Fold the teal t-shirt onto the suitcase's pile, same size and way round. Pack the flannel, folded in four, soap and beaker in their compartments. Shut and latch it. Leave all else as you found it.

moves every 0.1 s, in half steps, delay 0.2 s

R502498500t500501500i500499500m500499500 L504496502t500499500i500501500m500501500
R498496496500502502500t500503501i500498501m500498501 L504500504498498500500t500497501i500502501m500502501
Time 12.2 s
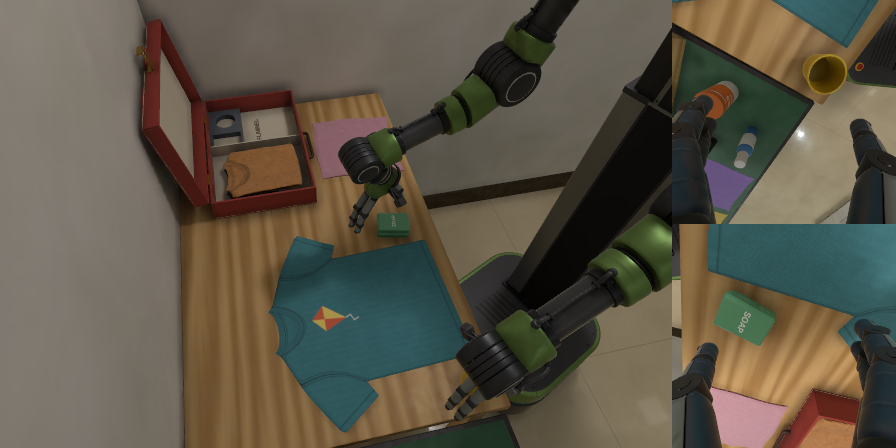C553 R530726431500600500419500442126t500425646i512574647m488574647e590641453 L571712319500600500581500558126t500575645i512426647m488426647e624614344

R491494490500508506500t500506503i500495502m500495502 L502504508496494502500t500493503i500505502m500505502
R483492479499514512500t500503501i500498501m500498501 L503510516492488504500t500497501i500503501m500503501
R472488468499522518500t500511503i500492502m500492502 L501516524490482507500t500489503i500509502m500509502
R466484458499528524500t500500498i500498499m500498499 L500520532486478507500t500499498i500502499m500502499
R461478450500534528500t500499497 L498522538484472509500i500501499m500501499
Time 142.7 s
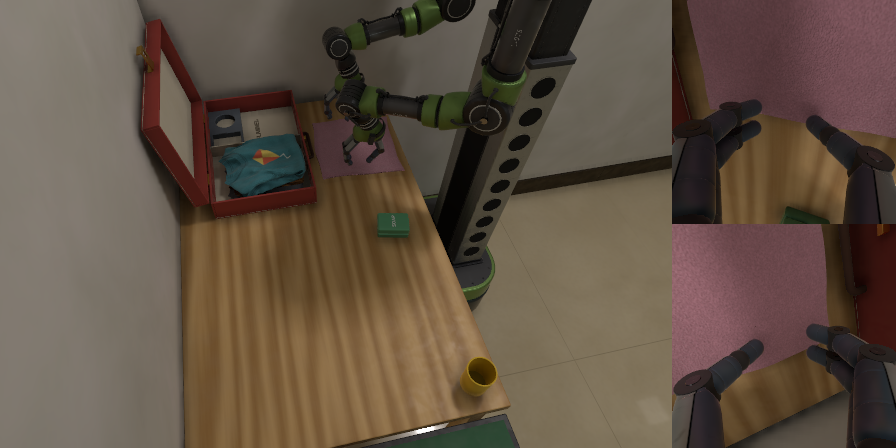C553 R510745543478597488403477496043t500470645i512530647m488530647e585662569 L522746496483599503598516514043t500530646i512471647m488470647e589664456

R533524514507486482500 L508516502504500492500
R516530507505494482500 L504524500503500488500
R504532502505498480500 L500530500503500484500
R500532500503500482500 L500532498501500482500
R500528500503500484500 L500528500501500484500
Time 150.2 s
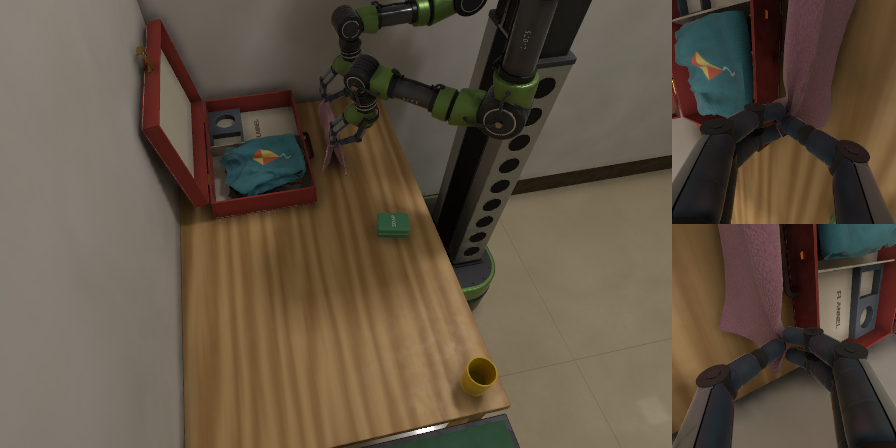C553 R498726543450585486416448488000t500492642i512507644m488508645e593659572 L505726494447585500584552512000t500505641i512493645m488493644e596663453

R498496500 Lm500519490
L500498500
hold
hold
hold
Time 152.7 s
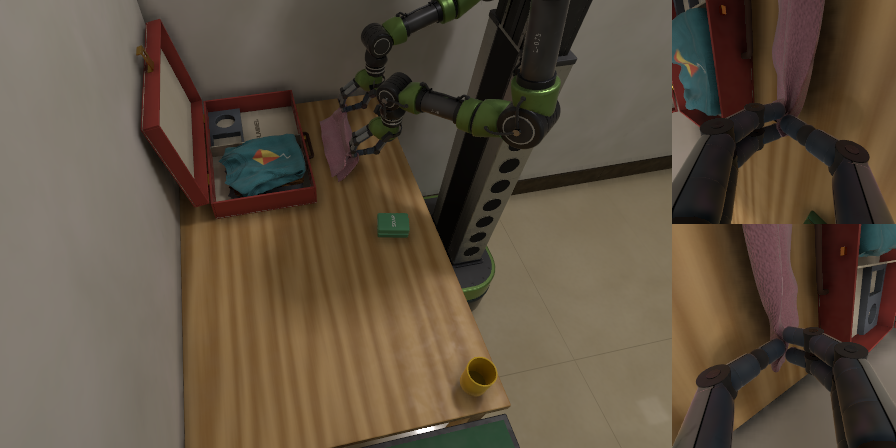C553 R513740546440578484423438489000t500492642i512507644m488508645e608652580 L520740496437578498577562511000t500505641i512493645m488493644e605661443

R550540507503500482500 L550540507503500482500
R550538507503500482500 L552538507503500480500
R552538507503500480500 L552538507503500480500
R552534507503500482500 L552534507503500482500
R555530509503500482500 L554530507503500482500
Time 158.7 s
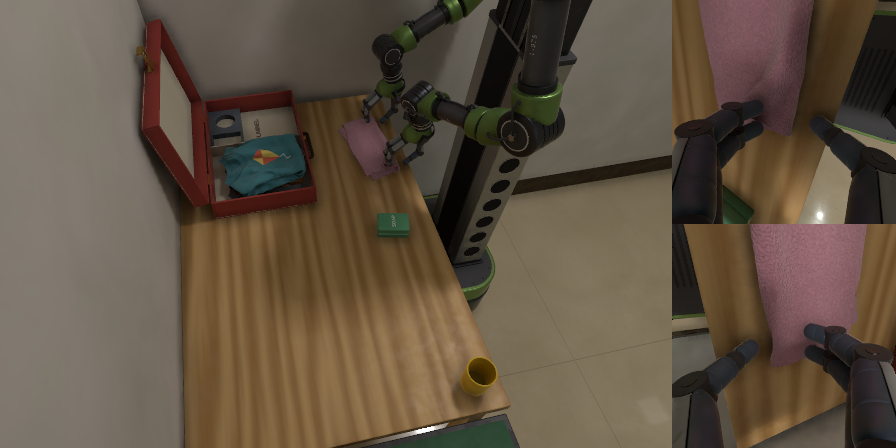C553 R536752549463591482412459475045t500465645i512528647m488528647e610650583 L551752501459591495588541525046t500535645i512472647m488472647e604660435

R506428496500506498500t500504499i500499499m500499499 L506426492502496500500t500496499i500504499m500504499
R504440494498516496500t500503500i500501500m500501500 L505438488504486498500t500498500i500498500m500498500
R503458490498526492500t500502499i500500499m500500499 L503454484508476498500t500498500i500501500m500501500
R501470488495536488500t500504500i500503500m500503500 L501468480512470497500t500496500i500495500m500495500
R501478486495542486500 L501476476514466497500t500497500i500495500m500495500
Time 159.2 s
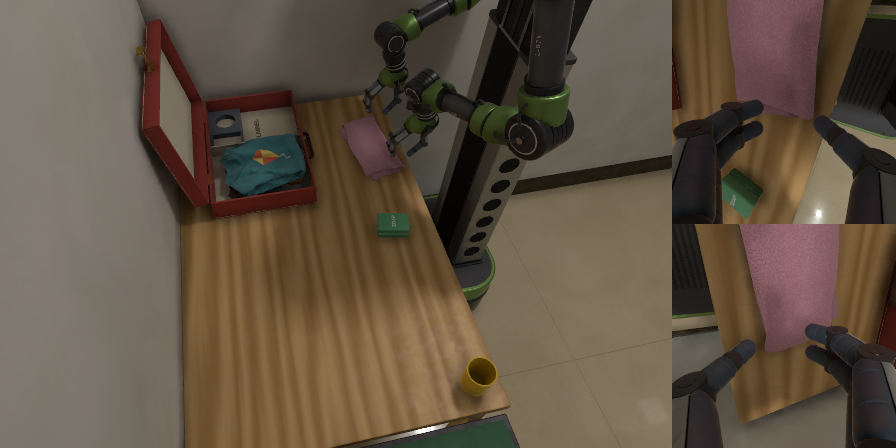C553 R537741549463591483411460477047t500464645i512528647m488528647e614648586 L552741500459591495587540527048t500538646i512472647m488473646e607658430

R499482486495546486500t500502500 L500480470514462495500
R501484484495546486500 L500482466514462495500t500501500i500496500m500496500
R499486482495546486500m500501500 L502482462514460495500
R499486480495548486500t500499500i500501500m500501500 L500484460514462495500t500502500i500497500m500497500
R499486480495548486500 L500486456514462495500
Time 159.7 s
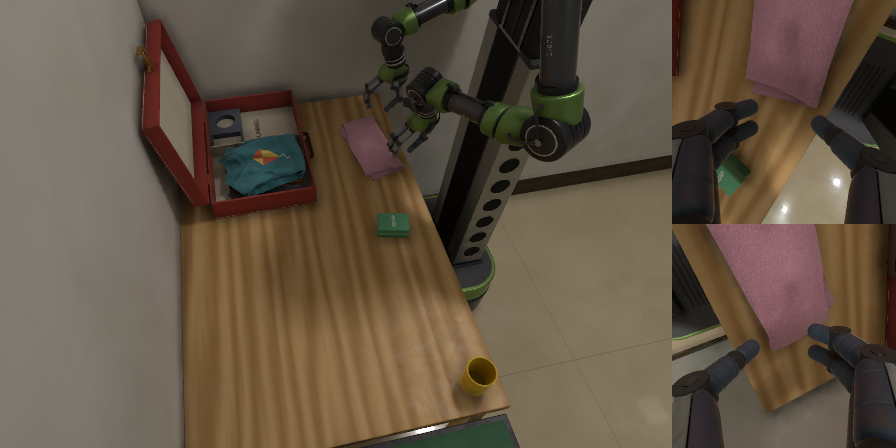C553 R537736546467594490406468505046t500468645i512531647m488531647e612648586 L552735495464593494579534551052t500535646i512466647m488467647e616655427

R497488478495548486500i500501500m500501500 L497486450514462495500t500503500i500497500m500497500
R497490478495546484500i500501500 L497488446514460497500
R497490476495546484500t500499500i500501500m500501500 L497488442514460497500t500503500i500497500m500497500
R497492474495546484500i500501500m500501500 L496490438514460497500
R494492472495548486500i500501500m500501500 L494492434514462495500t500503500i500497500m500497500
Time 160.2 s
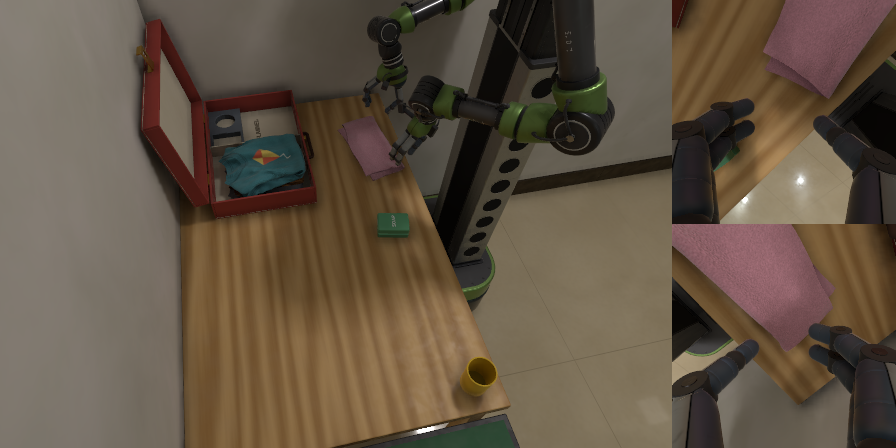C553 R537734542474597497409477535048t500467645i512532646m488532646e609650585 L552733486468595494564526573058t500538646i512463647m488463647e629651432

R494494472493548486500i500501500m500501500 L494492430514462495500
R494494470493548486500t500499500i500501500m500501500 L494492426514462495500t500503500i500497500m500497500
R492494468493548486500i500501500m500501500 L492492422512462495500
R492494466495546486500t500499500i500501500m500501500 L491494418512460495500t500503500i500497500m500497500
R490496467495546486500i500501500m500501500 L491496416512462495500
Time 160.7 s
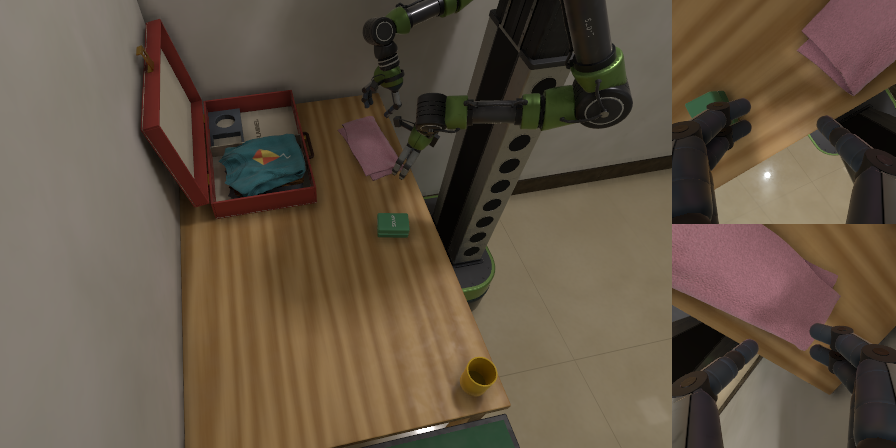C553 R537732537483599501423486563050t500466645i512533646m488533646e606652585 L551731473473596496544516588065t500542646i512460647m488460647e641648454

R490496471495538488500 L492498430510468497500m500498500
R493498478496526492500 L495498454
hold
hold
L500500496
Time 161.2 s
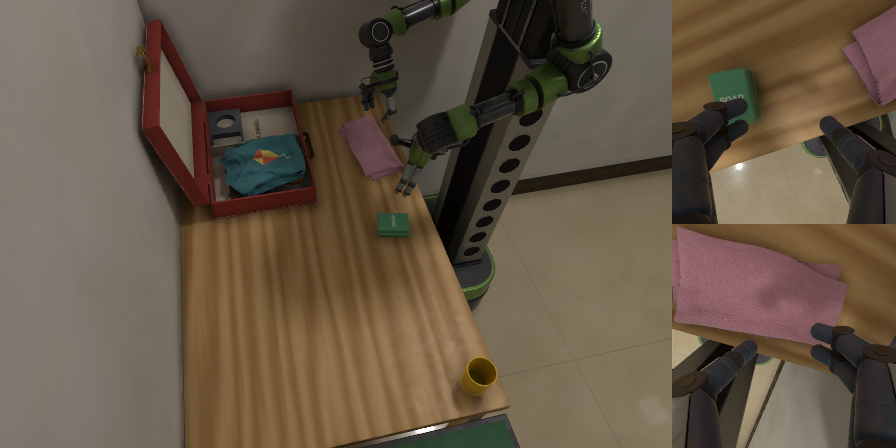C553 R535732532490600502440493580051t500465645i512534646m488534646e603653585 L550730461475597497525509596069t500544646i512457647m488457647e636649475

R502500500
hold
hold
hold
L498502500
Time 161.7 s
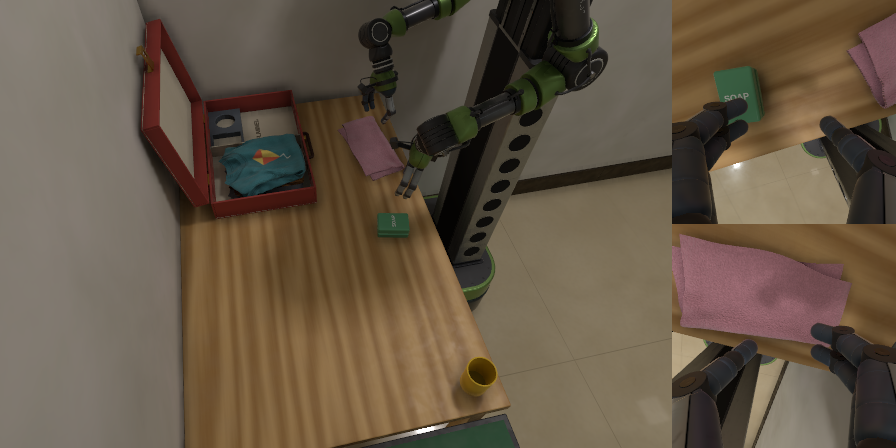C553 R535732531491600501442494581051t500465645i512534646m488534646e603654585 L550730459475597497524509597070t500544646i512457647m488457647e635649476

hold
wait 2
R498504494500504498500t500498500i500502500m500502500
R495512488500508498500
R495520478500512496500i500501500
R492530470500516494500i500501500
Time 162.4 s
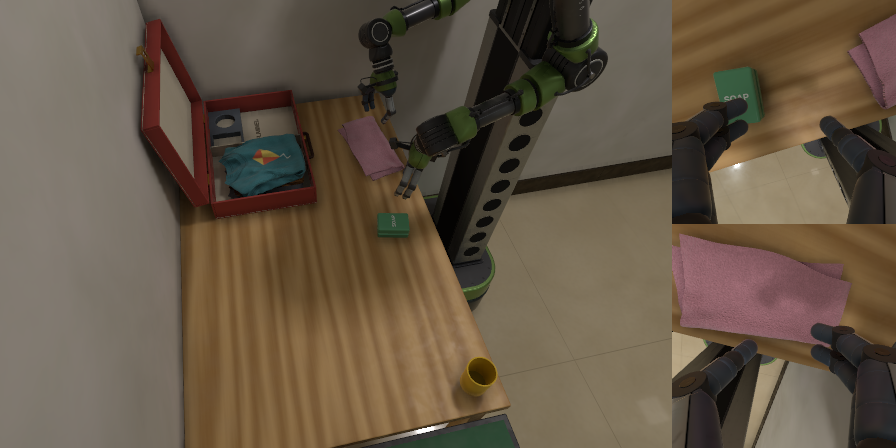C553 R535732531491600501443494582052t500465645i512534646m488534646e602654585 L550730459475597497524509597070t500544646i512457647m488457647e635649476

R492536464498520494500
R490544465498524492500
R494548466498526492500
R492550470498526492500m500501500
R497552476498526492500
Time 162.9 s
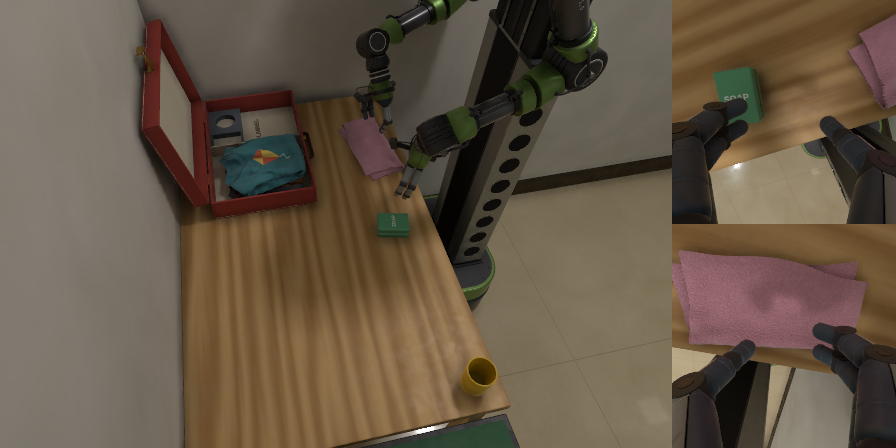C553 R534737526495600501451496587054t500464645i512535646m488535646e598656585 L550730459475597497524509597070t500544646i512457647m488457647e635649476

R497552482498524492500
R499552488
R502550492498510498500
R502542494
R502534498
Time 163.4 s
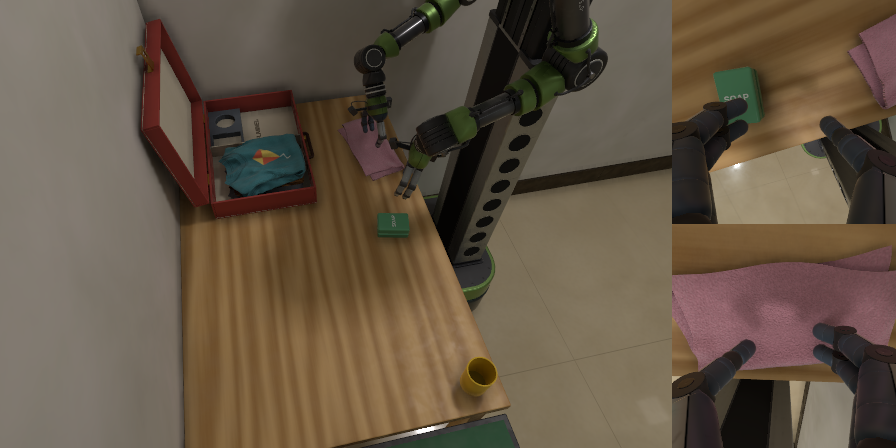C553 R533748521501600501466500594055t500464645i512535646m488536646e591658582 L550730459475597497524509597070t500544646i512457647m488457647e635649476

R500524500
R500516500500500500500
R500510500
Rt500499500i500501500
hold
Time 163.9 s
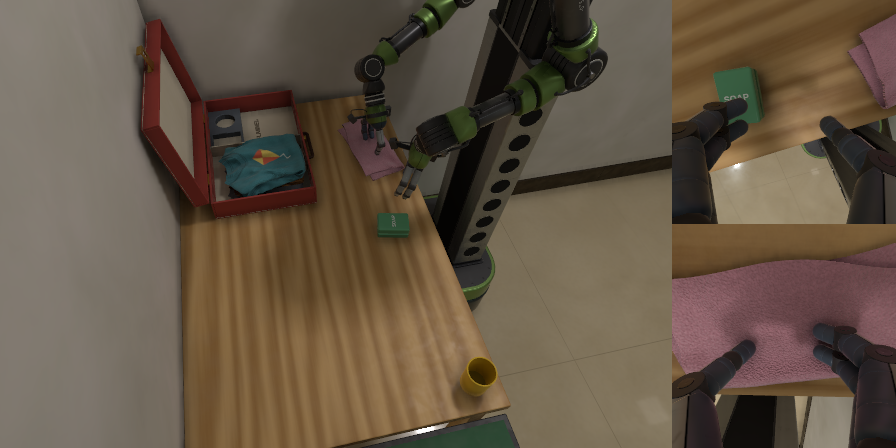C553 R533754521500600500467500595055t500464645i512535646m488536646e590659582 L550730459475597497524509597070t500544646i512457647m488457647e635649476

R500504500
hold
Rt500499501i500501501
Rm500500501
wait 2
Rt500498500i500502500
R500506500t500501500i500499500m500499500
Rt500505499i500497499m500497499
Rt500508498i500494499m500494499
Rt500510498i500492499m500492499
Rt500507499
Rt500507499i500493499m500493499
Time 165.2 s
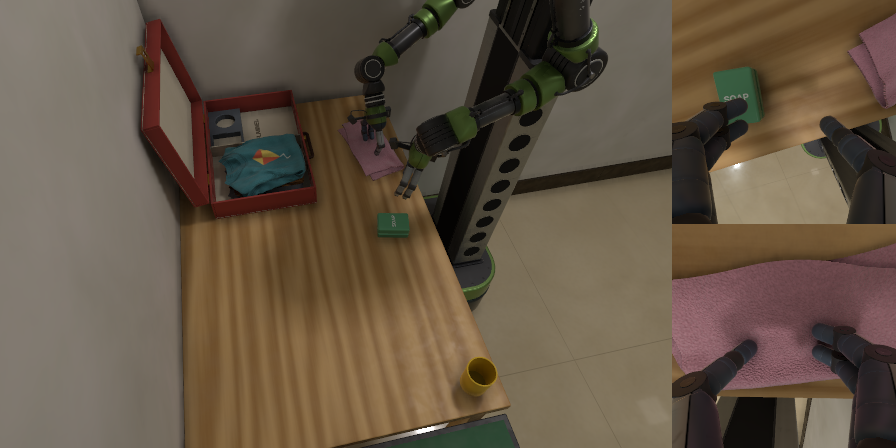C553 R533754521500600500467500595050t500467645i512534646m488534646e590659582 L550731459475597497524509597070t500544646i512457647m488457647e635649476

Rt500504500i500495500m500496500
Rm500497500
Rt500500501m500498501
Rt500502500i500497500m500497500
Rt500501500i500498500
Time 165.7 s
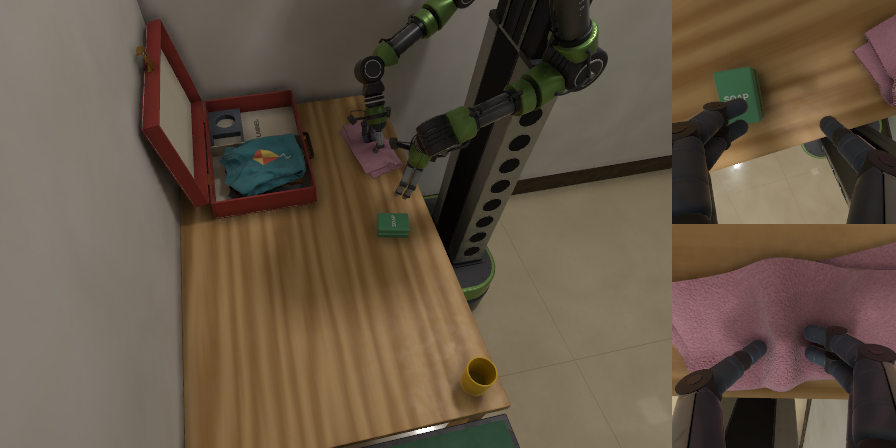C553 R533754521500600500467500595035t500475644i512527645m488527645e590659581 L550730459475597497524509597070t500544646i512457647m488457647e635649476

Rt500505500i500495500m500495500
Rt500508498i500493499m500493499
Rt500514496i500489498m500489498
Rt500515495i500487497m500487497
Rt500512496i500488497m500489497
Rt500505499i500493499m500493499
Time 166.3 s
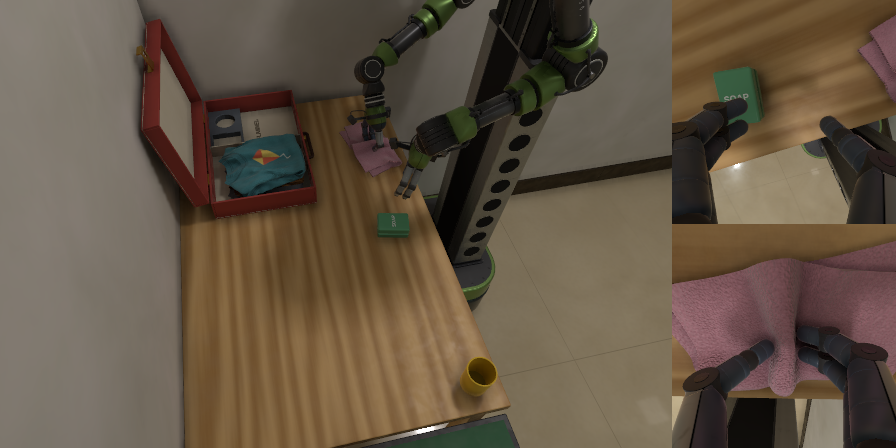C553 R533754521500600500467500595017t500485642i512518644m488519644e590659581 L550731459475597497524509597070t500544646i512457647m488457647e635649476

Rt500502501i500496500m500497500
Rt500499502i500499501m500499501
Rt500502500i500497500m500497500
Rt500502500
Rt500507498i500493498m500494499
Rm500493498
Rt500514494i500487496m500488496
Rt500515493i500486495m500487495
Rt500521488i500481492m500482492
Rt500522487i500480491m500480491
Rt500522487
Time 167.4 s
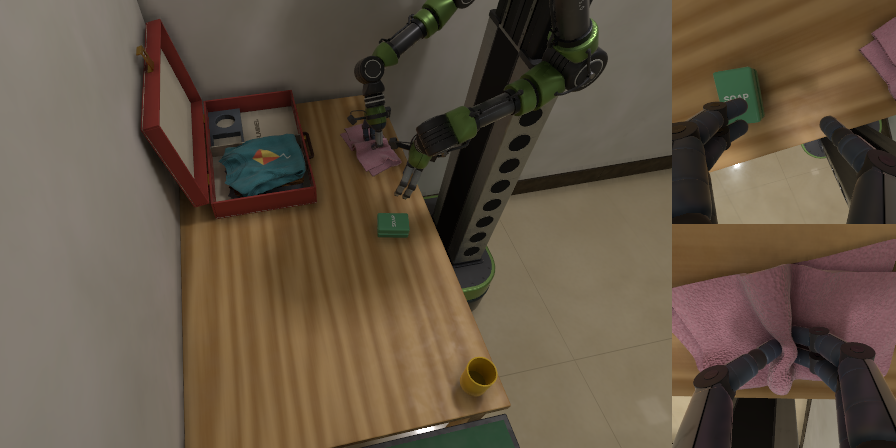C553 R533755521500600500467500595002t500491642i512511645m488511644e590659581 L550730459475597497524509597070t500544646i512457647m488457647e635649476

hold
Rt500522487
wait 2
R500490500
R500476500
R500458500
R500440500i500481491
R500426500
R500414502m500481491
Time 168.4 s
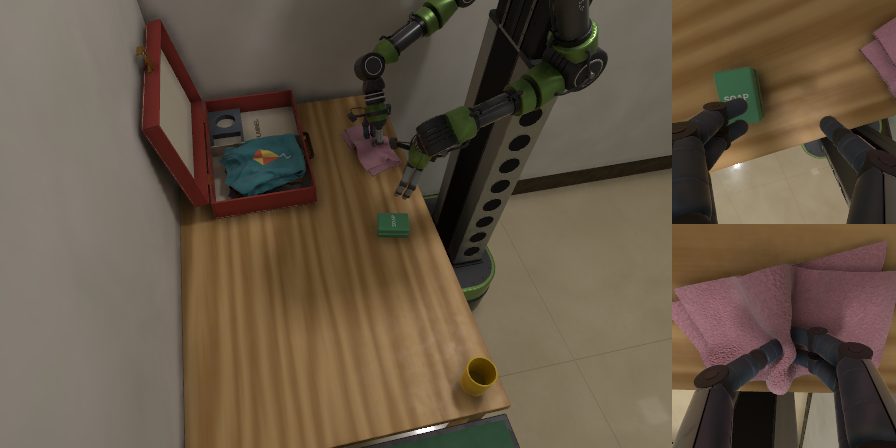C553 R533751521500600500467500594002t500491642i512510645m488511644e591659582 L550731459475597497524509597070t500544646i512457647m488457647e635649476

R494406502
R488404505
R482406507
R476412509
R469420512502502500500
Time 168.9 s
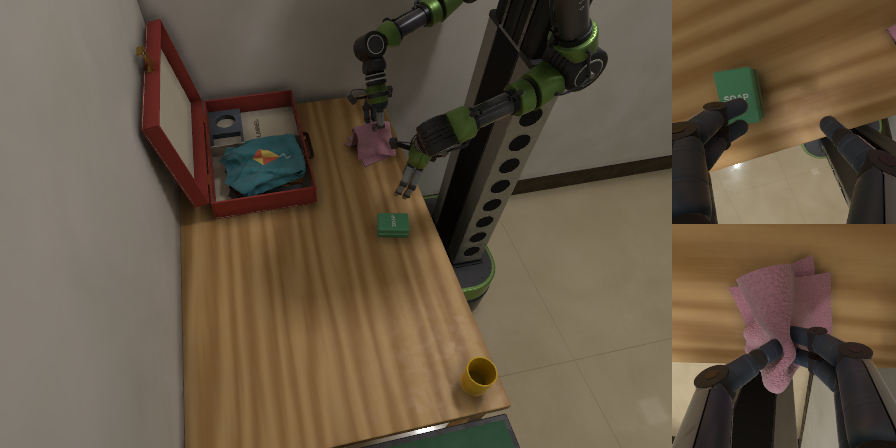C553 R532733521500600500467500594002t500491642i512510645m488511644e596657584 L550730459475597497524509597070t500544646i512457647m488457647e635649476

R463428516504504500500
R451434523506506502500
R440440529508506502500
R430444536508506502500
R422448538508506502500
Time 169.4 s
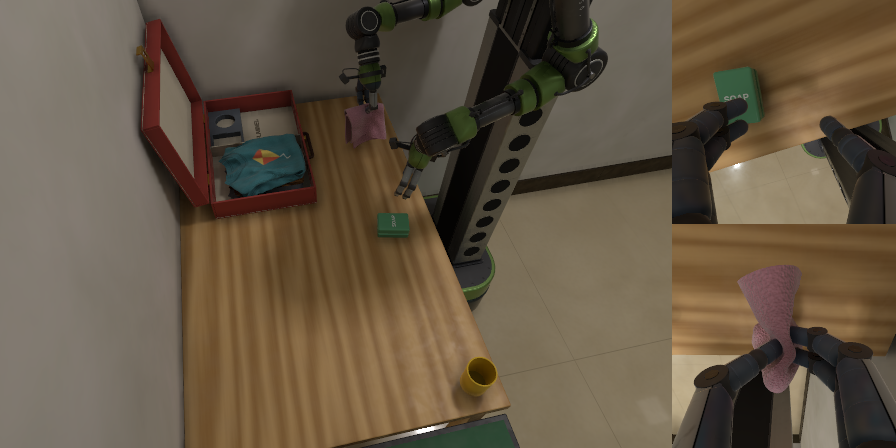C553 R524718525500600502470498595002t500491642i512510645m488511644e595658580 L550730459475597497524509597070t500544646i512457647m488457647e635649476

R416452541506506502500
R412458541506506502500
R412466541508506502500
R414474537508506502500
R414482533508504502500t500522487
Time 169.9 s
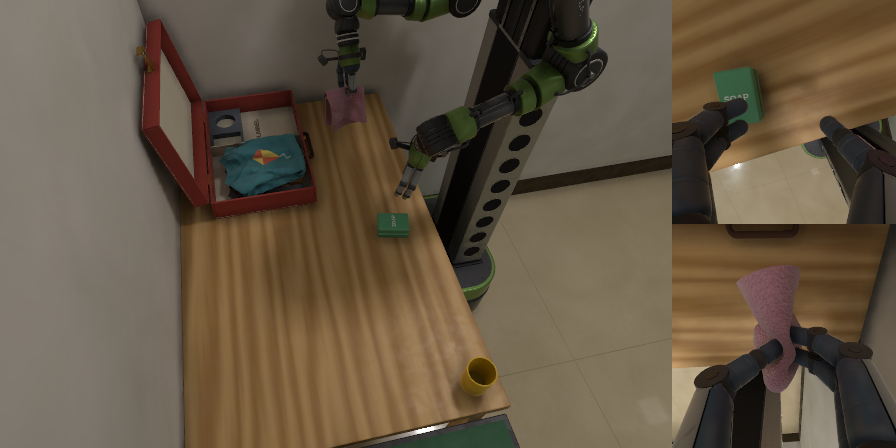C553 R509710532499600506473494596002t500492642i512510645m488511644e587661571 L550730459475597497524509597070t500544646i512457647m488457647e635649476

R416488531508504502500
R415492529508502502500i500480490
R415494527506502504500
R415494525506502504500
R413494523506504502500
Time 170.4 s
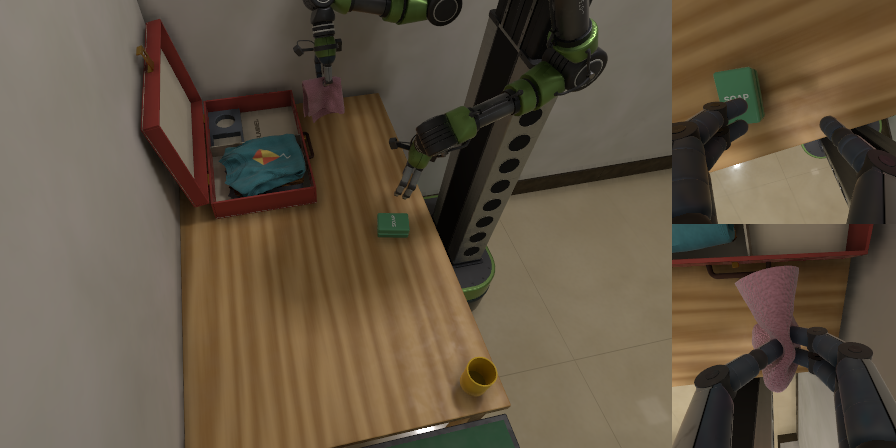C553 R492707538498599511476489596002t500492642i512510645m488511645e572663566 L549731459475597497524509597070t500544646i512457647m488457647e635649476

R411494523508504502500
R409496521
R409496519506502502500
R407496519506502504500
R407496517506502504500
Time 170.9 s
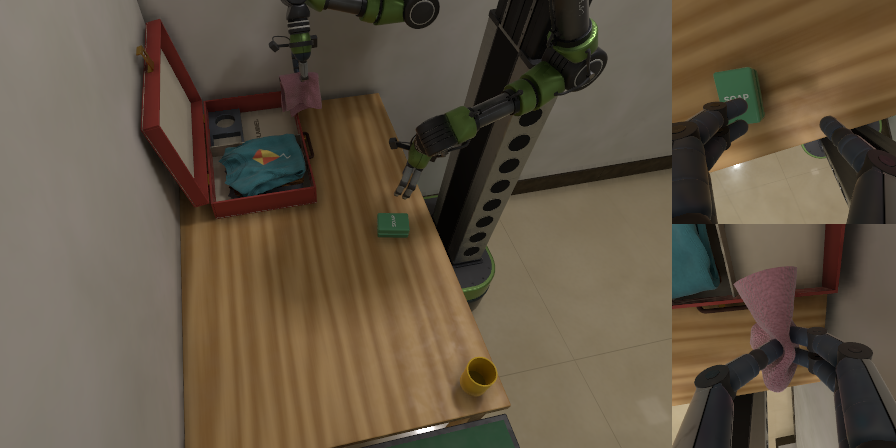C553 R477707542498599514477485596002t500492642i512510645m488511645e560663564 L549731459475597497524509597070t500544646i512457647m488457647e635649476

R407496517506504504500
R411496515506504502500
R417498513506504502500
R430498510
R446498507504500502500
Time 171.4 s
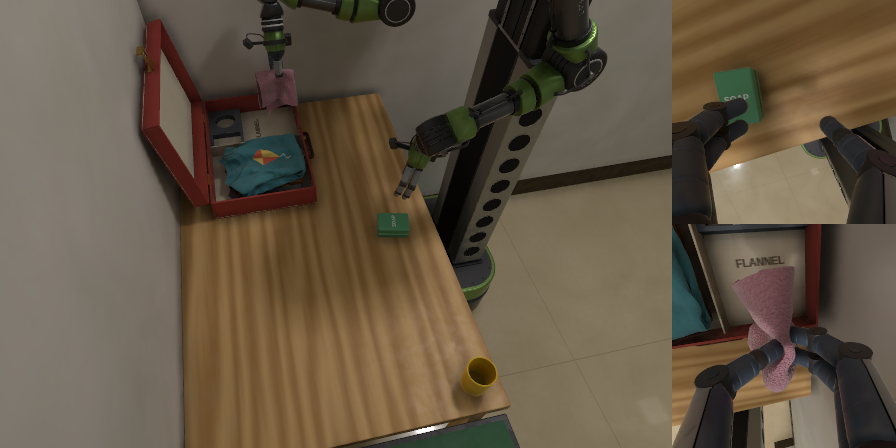C553 R459706546497598518479481596001t500492641i512510645m488511645e544661562 L549731459475597497524509597070t500544646i512457647m488457647e635649476

R466498504
R484498501502500502500
hold
R500498500
hold
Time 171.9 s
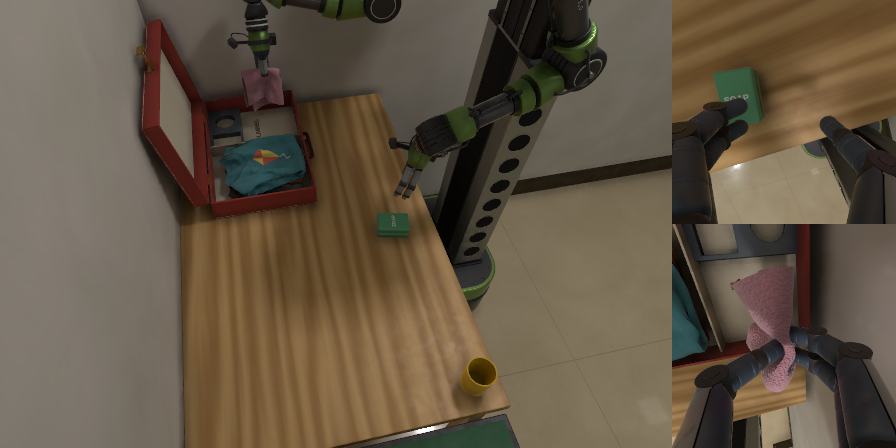C553 R450706547497598521480479596001t500492641i512510645m488511645e534658561 L549731459475597497524509597070t500544646i512457647m488457647e635649476

hold
hold
hold
R504498500
hold
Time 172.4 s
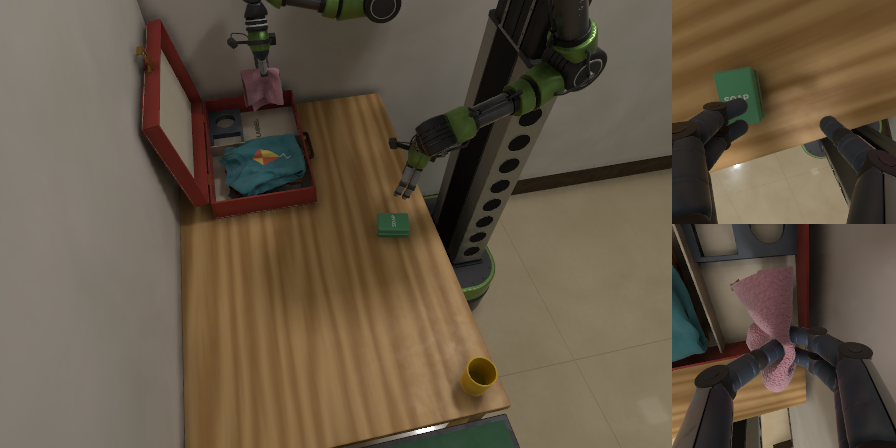C553 R450706547496598521480479596001t500492641i512510645m488511645e534658561 L549731459476597497524509597070t500544646i512457647m488457647e635649476

hold
hold
hold
hold
hold
hold
